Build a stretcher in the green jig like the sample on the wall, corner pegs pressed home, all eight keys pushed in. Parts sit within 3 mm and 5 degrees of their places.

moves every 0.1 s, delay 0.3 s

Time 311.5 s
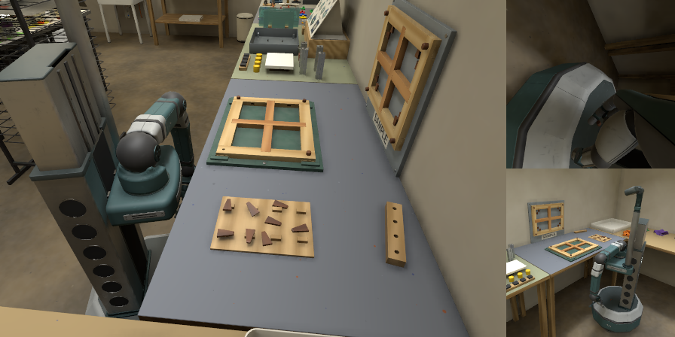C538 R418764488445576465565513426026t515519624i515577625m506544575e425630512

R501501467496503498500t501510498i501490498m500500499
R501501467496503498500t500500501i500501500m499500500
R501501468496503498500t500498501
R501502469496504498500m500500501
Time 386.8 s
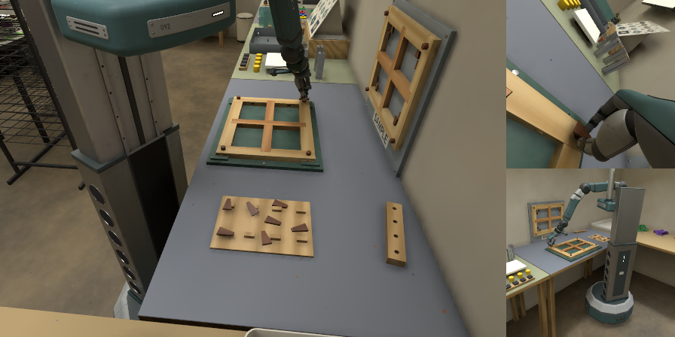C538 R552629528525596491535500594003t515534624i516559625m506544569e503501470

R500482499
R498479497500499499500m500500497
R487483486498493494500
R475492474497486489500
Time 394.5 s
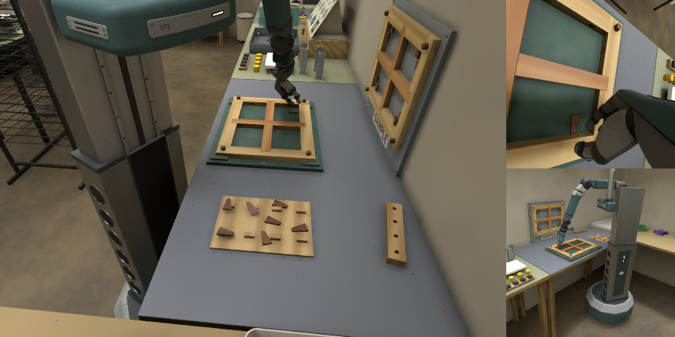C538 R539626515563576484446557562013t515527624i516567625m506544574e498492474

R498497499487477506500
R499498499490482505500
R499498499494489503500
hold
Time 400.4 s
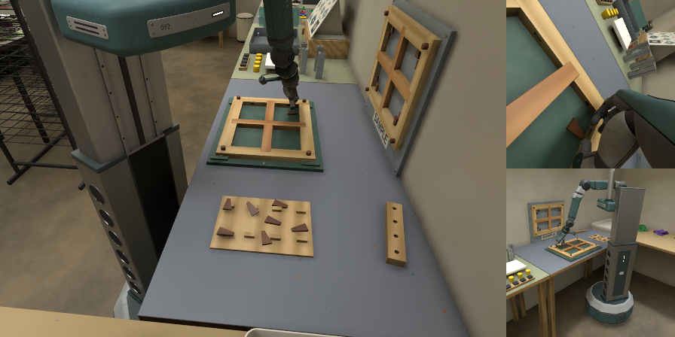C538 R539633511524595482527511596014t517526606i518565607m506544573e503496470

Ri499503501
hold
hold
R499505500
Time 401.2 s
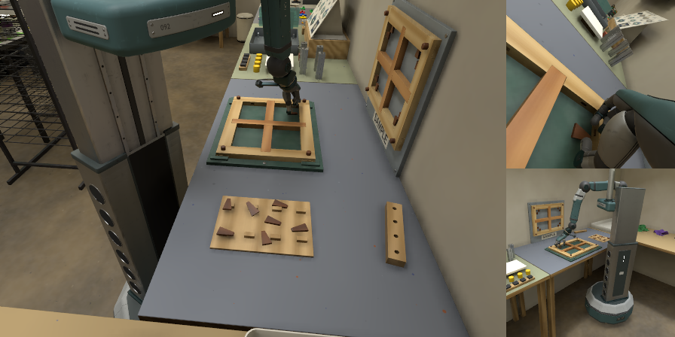C538 R539636512518598491543500590014t517527607i517567608m506544574e504500469

hold
hold
hold
Rt501505500i501495500
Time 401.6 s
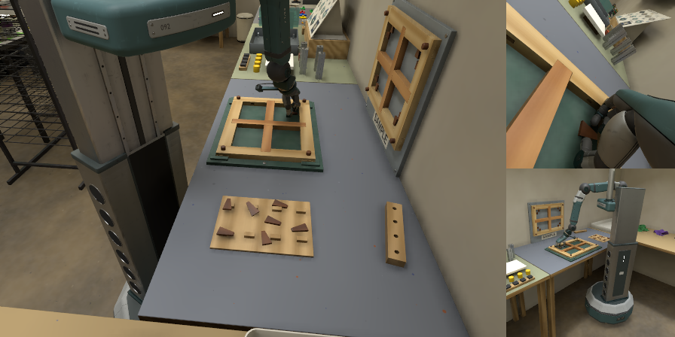C538 R539639511518598491543500590013t517527607i517567608m506544574e504502469

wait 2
Ri500495500
Ri500495500
Rt500498500i500498500
Rt500499499
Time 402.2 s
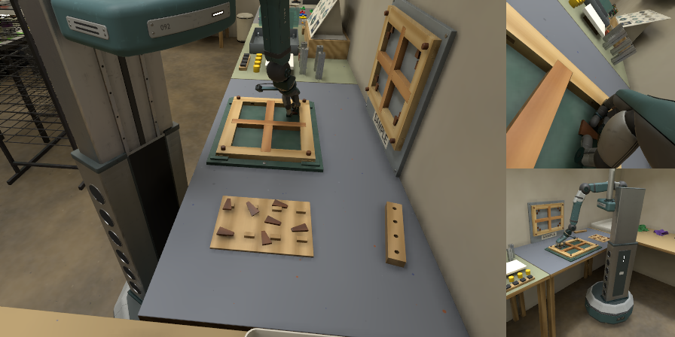C538 R539639512518598491543500590007t518531607i518562608m506544574e504502469

Rt500502498i500499498m500500497
Rt500504498i501496498
Rt500504499m500500497
Rm500500497
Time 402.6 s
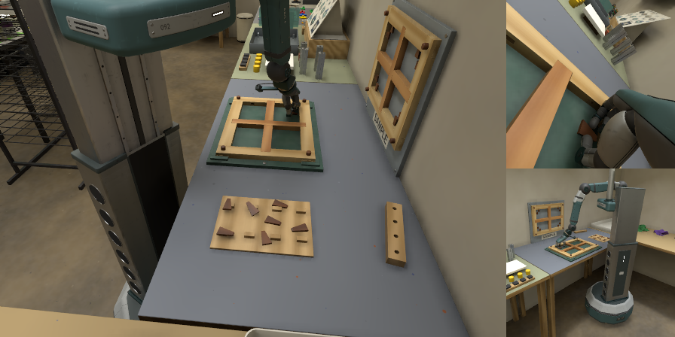C538 R539639511518598491543500590007t518530606i518560608m506544574e504502469

Rt500504499i500496499m500500497
Rt500505498i500495498m500500497
Ri501494498m500500497
R500498500m500500497
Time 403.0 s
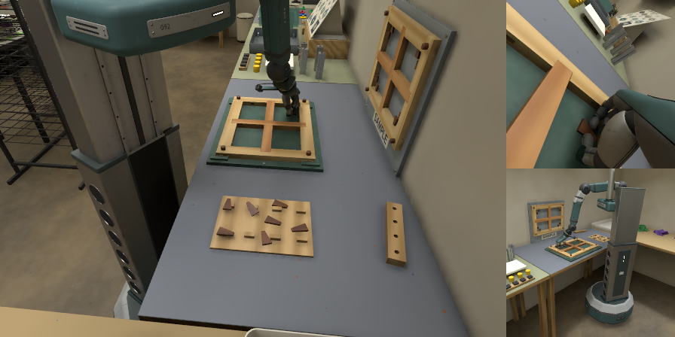C538 R539639511518598491543500590004t518532606i519559607m506544570e504502469

R500493500m500500497
R500488499
R500482499m500501497
R501484500
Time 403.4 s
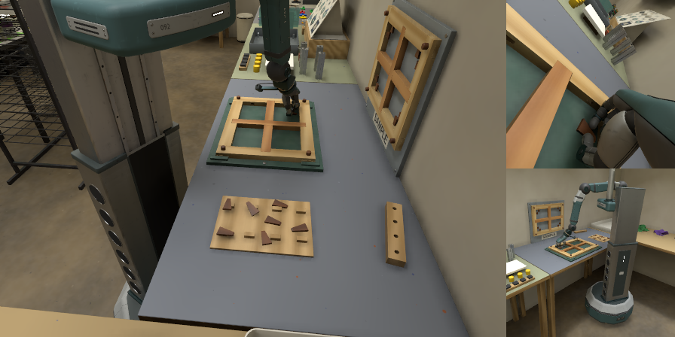C538 R538638512518598491543500590003t518533606i518559608m506544566e504501469

R500492500
R500498500
hold
hold
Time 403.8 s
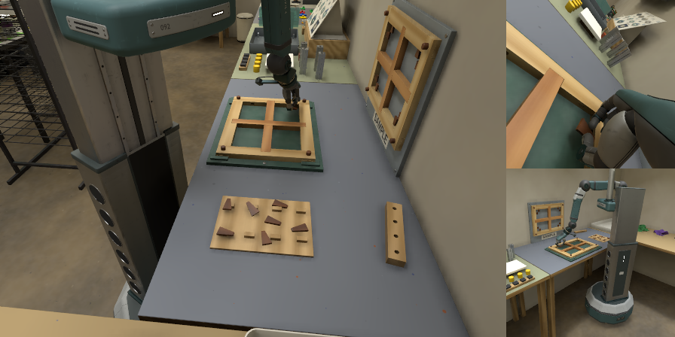C538 R539632511518598491543500590004t518533606i518559608m506545563e504495469

R508498509500496496500
R516495520499491493500
R523493530497488490500
R526493534497486488500
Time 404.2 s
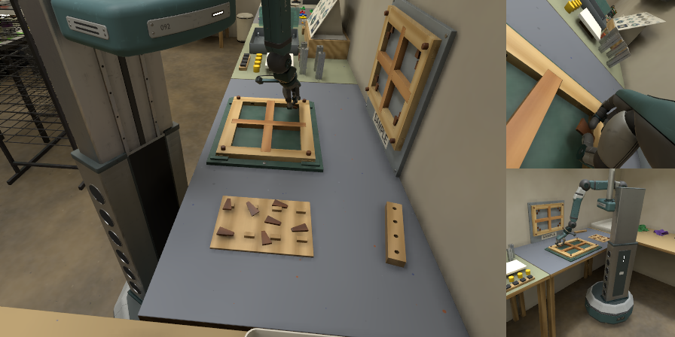C538 R540632513521597491541500591004t518533606i518559608m506545563e504496470

R522493529497488489500
R515495520498492492500
R508496511499496496500
hold
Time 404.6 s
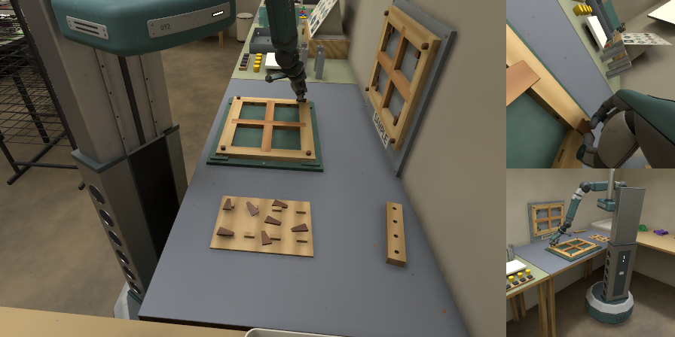C538 R551629525536593492523500597004t518533606i518559608m506545563e503500470

hold
hold
R499503500
R499506500
R499507500
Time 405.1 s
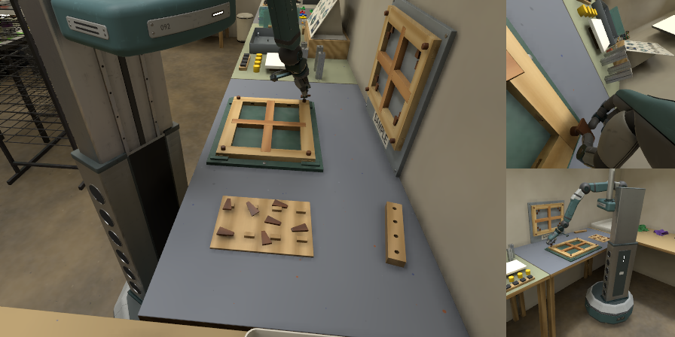C538 R553628528540591492520500598004t518533606i518559608m506545563e503501470

R500505500
hold
hold
hold
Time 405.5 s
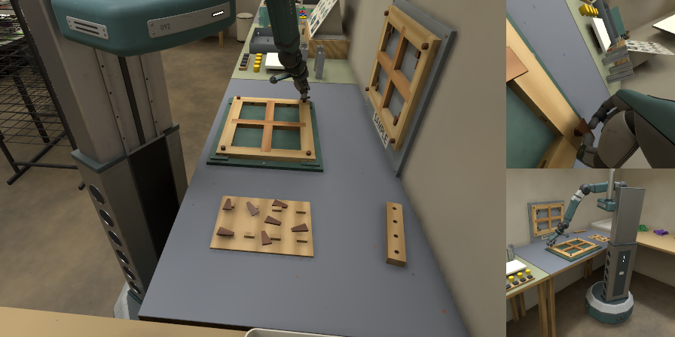C538 R553630528540591492520500598004t518533606i518559608m506545563e502504470

Rt500502499i500497498
Rt499500500i500499500
Rt500498500i500502500
Rt500495500i500505500
Rt500491501i499510500m500499503
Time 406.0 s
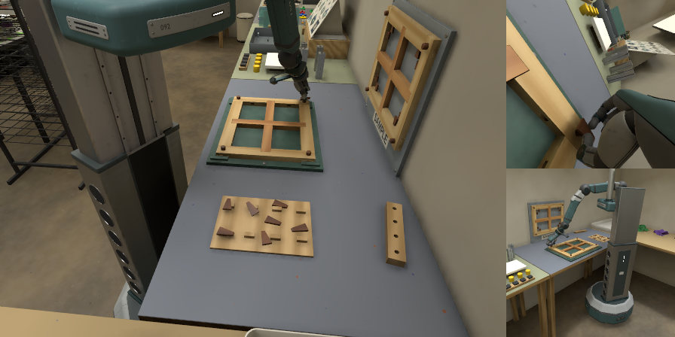C538 R553631528540591492520500598003t518533606i518558608m506545563e502504470

Rt500493501m500500506
Rt500497500m500500506
Rm500500506
R500497499m500499505
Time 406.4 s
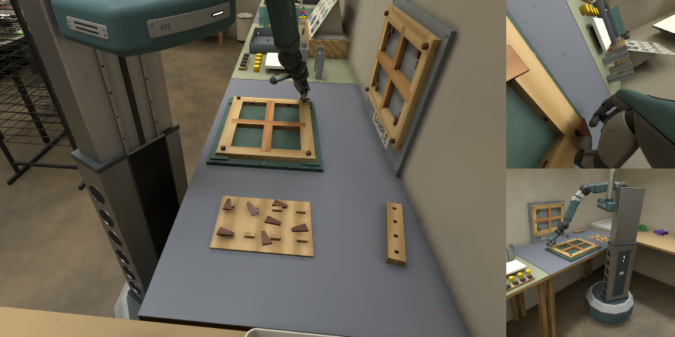C538 R553631528540591492520500598015t517525607i518567608m506544566e502504470

R499492499m500499505
R499487499
R500485499
R500488499
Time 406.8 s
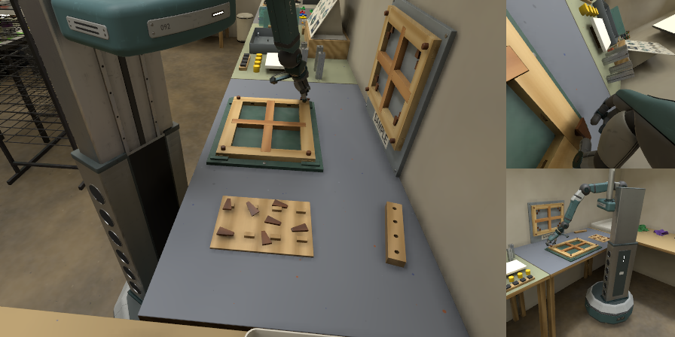C538 R553629528540591492520500598016t517525607i517569608m506543573e503502470

R500493500
hold
hold
hold
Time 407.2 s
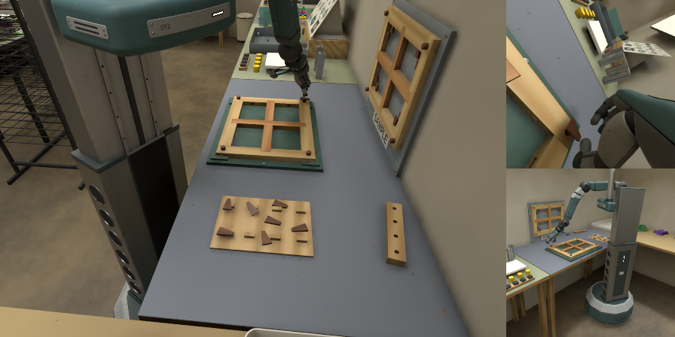C538 R553624528540591492520500598016t517525606i517569608m506543574e503497470

Rt500499501i500501502
Rt500494508i498509510
Rt500481517i497522517
Rt499470516i498530514
Rt500470509i500524506
Rt498480501i501515499
Rt498491498
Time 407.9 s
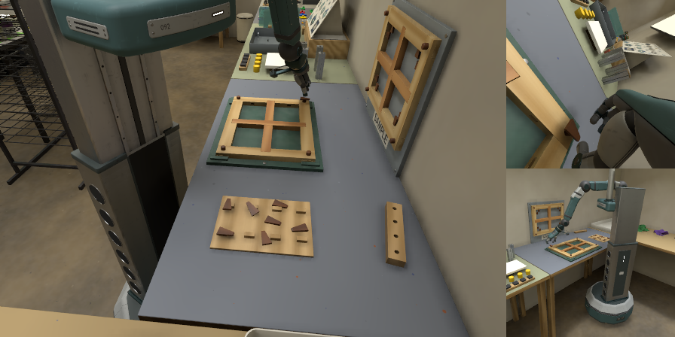C538 R553624528540591492520500598035t518514619i515585623m506543574e503497470

hold
hold
hold
hold
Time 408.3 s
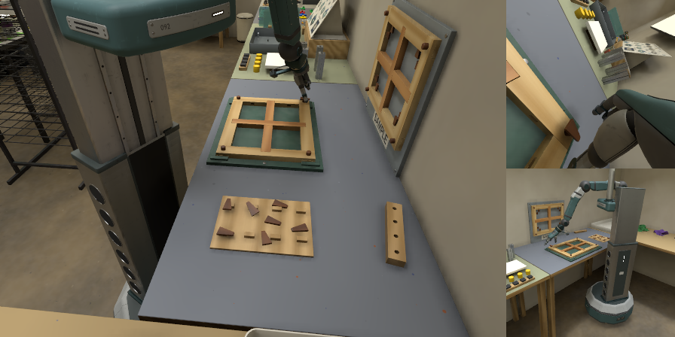C538 R553624528540591492520500598070t516489623i515604624m506543574e503497470

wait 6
R499505500500502502500t500512501i500492501
R497510501501504504500t500517501i500487501
R497512501t500516501i500488500
R498509500500501502500t500513500i500494499
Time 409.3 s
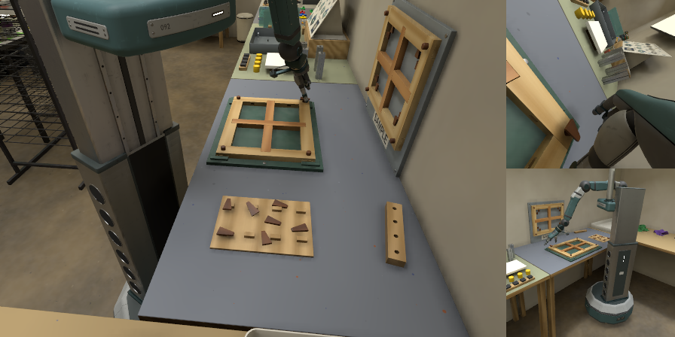C538 R553625528539592492521500598067t515490623i515602625m506543574e503498470

R499505500t500514500i500492499
Rt500513500i500488500
Rt500512500i500488500
Rt500509500i500488500
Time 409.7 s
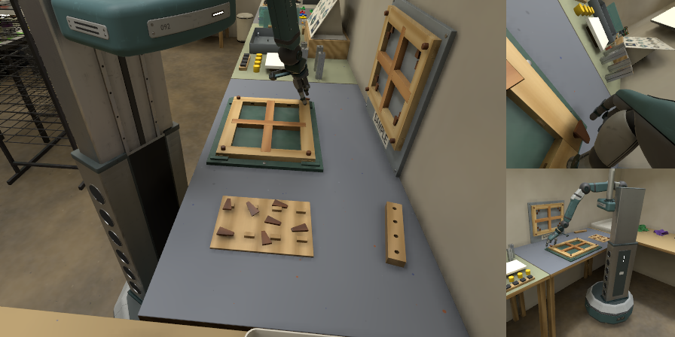C538 R552629528535593491524500597041t515510624i515589625m506543574e502502470

Rt500508500i500488500
Rt500499500i500497500
Rt501504499i501494499m500500498
Rt500503500i500496500m500501500
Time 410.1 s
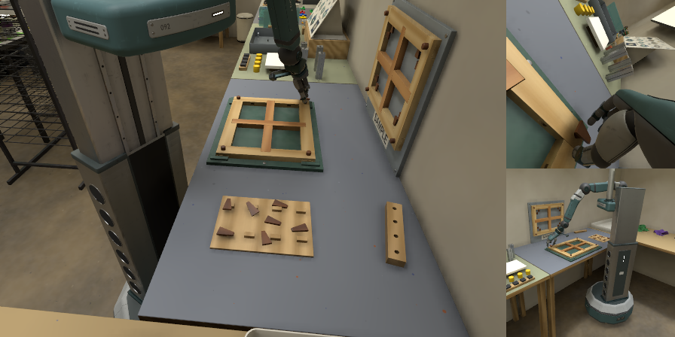C538 R552629528535593491523500597021t515522624i515573626m506543574e502502470

Rt500503500
Rt500499500i499500500m500500501
Rt500504499i500495499m500500499
Rt500505500i500495500m500499500
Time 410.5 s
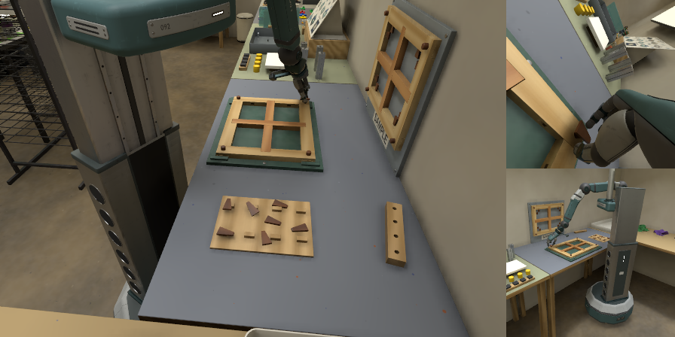C538 R552629528535593491523500597015t515525624i516568625m506544574e502502470

Rt500509500i500496500
Rt500505501i500497501m500500501
Ri500496500
Ri500497500
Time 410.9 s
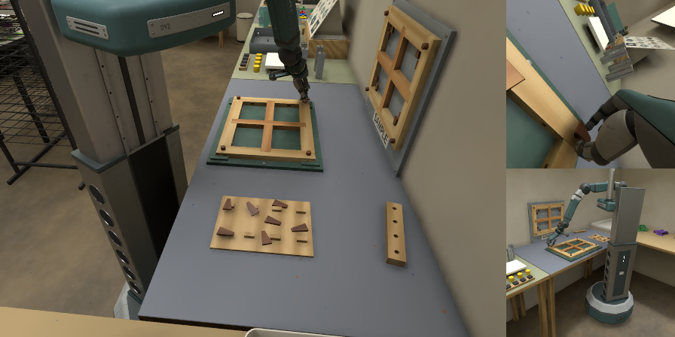C538 R552629528535593491523500597009t515530624i515564625m506543574e502502470

Rt500504499i501495499m500500499
Rt500509498i501492498m500500497
hold
Rt500506498m500500497
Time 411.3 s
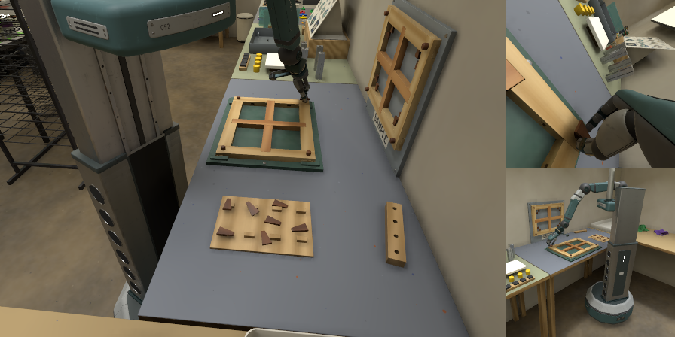C538 R552629528535593491523500597004t516533625i516561626m506544574e502502470

Rm500500497
Rt501506498m500500497
Rm500500497
hold
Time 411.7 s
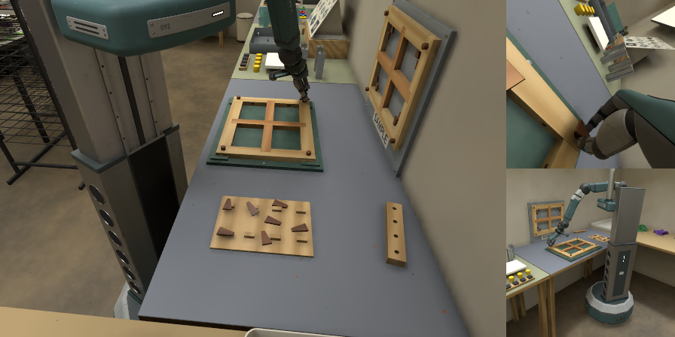C538 R552629528535593491523500597002t515534624i516559625m506544570e502502470

Ri501493498m500500497
R500497499m500500497
R500492499t500507498m500500497
R500486500m500500497
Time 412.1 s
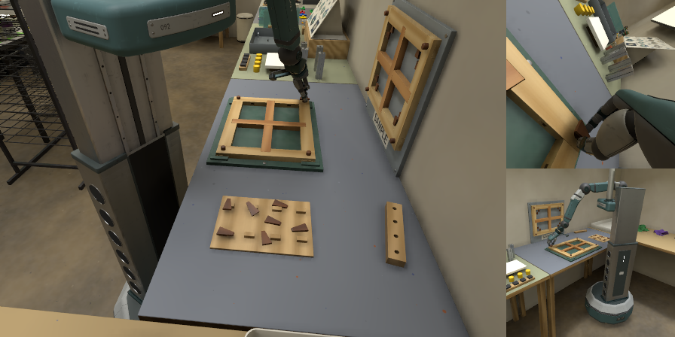C538 R552629528535593491523500597002t515534624i516559625m507544567e502502470

R500481500
R492482491500498499500
R480486477500496496500t501507498m500501499
R472499468499494495500
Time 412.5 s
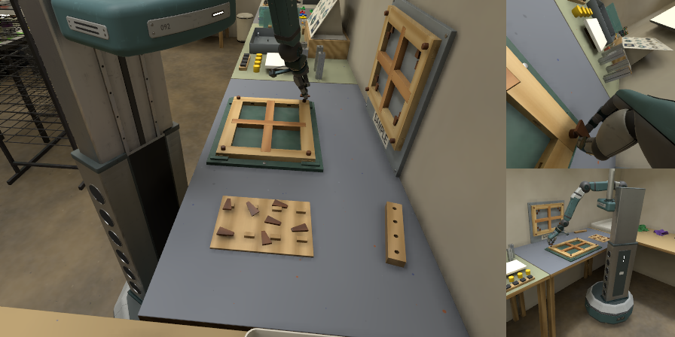C538 R552624528535593491523500597002t515534624i516559625m507544564e503496471

R471515468499494495500
R480527477499496496500
R491532489
R498527498
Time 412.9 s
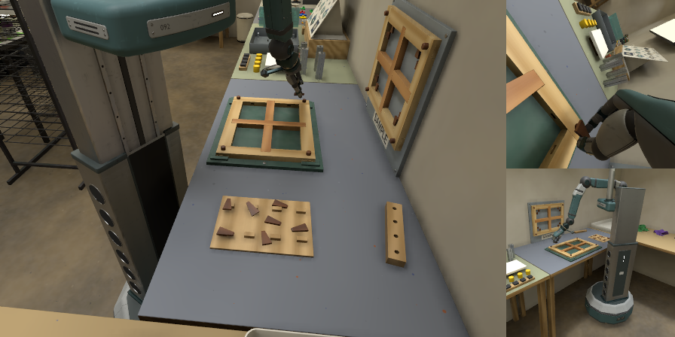C538 R541623517542591493516500599003t515534624i516559625m507545563e502490471

R500516500500500500500
R500507500
hold
hold
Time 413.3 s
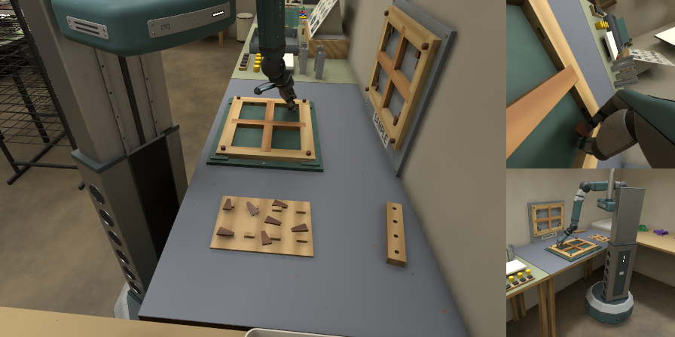C538 R539634515543590494515500599003t515534624i516559625m507545563e501500471

hold
R500500500
R501501500
R502501500
R502501500500499499500
hold
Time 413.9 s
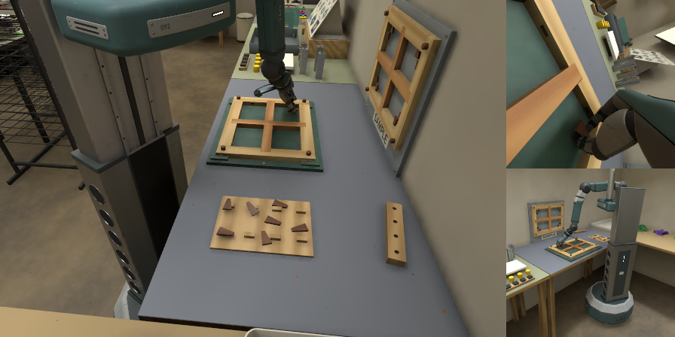C538 R539635515543590494515500599003t515534624i516559625m507545563e502500471

hold
hold
hold
R500500500500502503500
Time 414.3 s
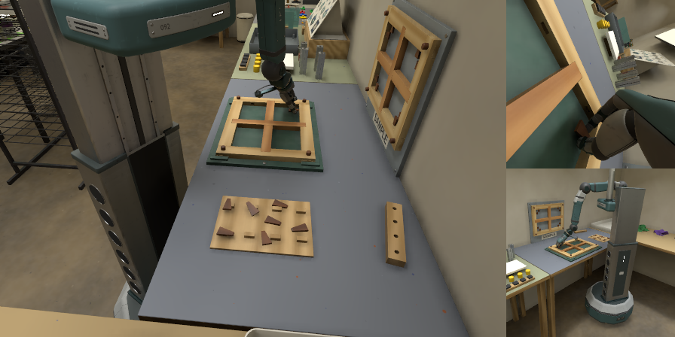C538 R540635515544589494514500599003t515534624i516559625m507545563e502501471

R501500500500505505500
R501500500501505505500
R501500500501505505500
hold
R501500500
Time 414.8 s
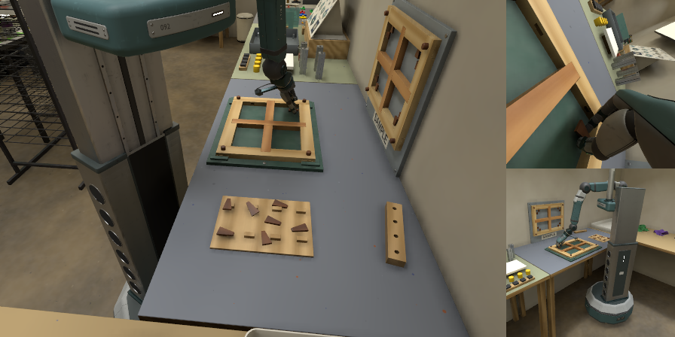C538 R540635515539592492519500598003t515534624i516559625m507545563e502500471

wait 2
R501500500500500500500
R502500500
R503500500
R503500499
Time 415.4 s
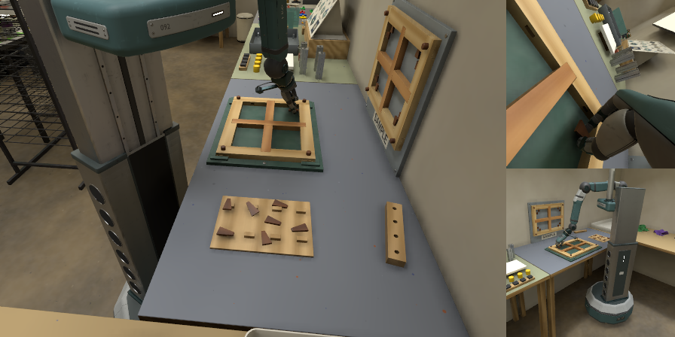C538 R540635515537593492522500598003t515534624i516559625m507545563e502500471

R503500499500500499500
R502500499
hold
R501500500
